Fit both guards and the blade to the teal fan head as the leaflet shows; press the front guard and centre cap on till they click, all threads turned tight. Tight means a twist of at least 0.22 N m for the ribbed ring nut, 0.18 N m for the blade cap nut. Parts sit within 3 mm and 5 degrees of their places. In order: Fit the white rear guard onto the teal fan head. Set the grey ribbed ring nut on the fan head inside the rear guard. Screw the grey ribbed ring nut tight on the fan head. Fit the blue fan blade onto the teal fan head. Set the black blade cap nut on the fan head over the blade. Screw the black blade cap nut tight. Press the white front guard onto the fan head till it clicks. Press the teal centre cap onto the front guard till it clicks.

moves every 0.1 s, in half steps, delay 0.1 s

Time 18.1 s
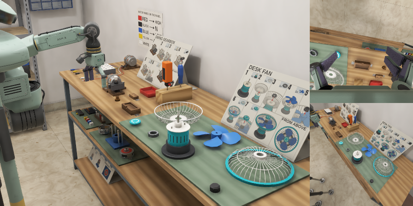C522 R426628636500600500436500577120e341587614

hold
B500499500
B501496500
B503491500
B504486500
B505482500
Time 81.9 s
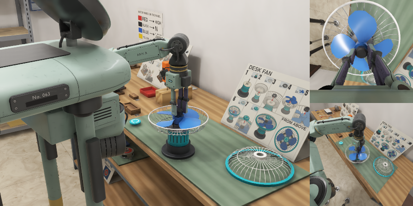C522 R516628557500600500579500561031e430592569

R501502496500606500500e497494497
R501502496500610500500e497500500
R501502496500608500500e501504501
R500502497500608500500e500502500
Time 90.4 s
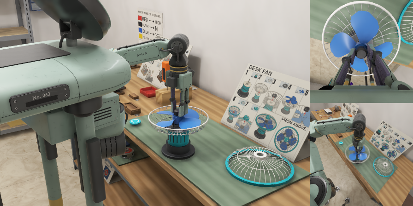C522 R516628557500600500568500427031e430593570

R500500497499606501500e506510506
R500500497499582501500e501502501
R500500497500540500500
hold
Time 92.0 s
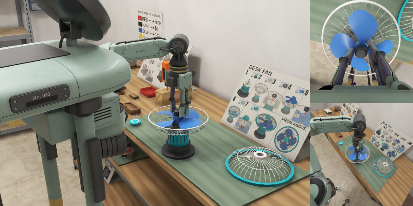C522 R516628557500600500577500437043e428585565

R500500500500396500500e501502501
R500500500500396500500e497496497
R500500500500396500500e499498499
R500500500500396500500e500500500
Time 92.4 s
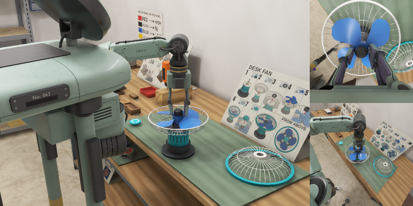C522 R516628557500600500600500500043e427584565

R501500501500398500500e501502501
R500500500500396500500e500502500
R500500500500396500500e500500500
R500500500500396500500e500500500
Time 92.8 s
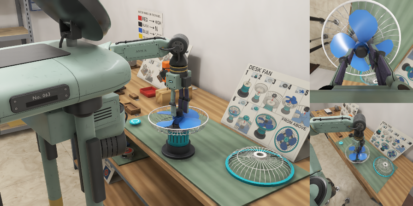C522 R516628557500600500563500578043e427584565

R500500500500398500500e501502501
R500500500500398500500e500500500
R500500500500394500500e500500500
R500500500500396500500e501502501
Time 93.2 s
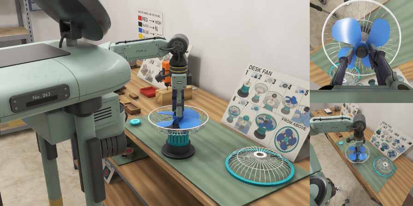C522 R516628557500600500490500599043e427584565

R500500500500398500500e501500501
R500500500500396500500e500500500
R500500500500396500500e500502500
R500500500500396500500e500502500
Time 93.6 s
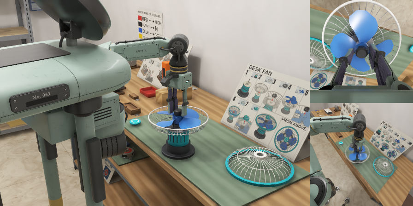C522 R516628557500600500429500571043e427584565

R500500500500398500500e500500500
R500500500500398500500e499500501
R500500500500396500500e499500501
R500500500500396500500e501502501
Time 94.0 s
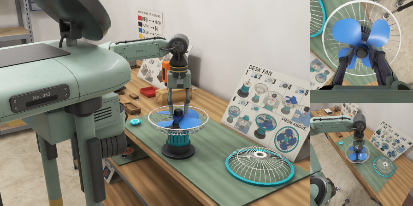C522 R516628557500600500400500499043e427584565

R500500500500396500500e500502500
R500500500499402499500e497496497
R500500500500440500500
R500500500500480500500
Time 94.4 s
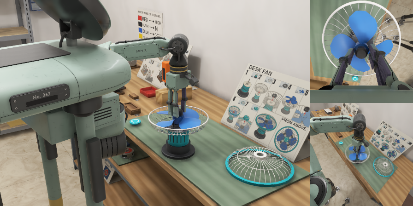C522 R516628557500600500429500430043e427584564

hold
R500500500500502500477
hold
R500500500500500500500
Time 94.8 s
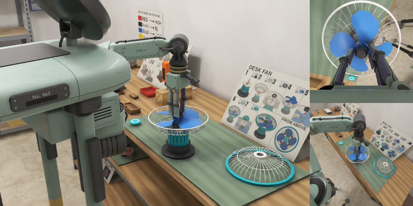C522 R516628557500600500435500424042e427583564

hold
hold
hold
hold
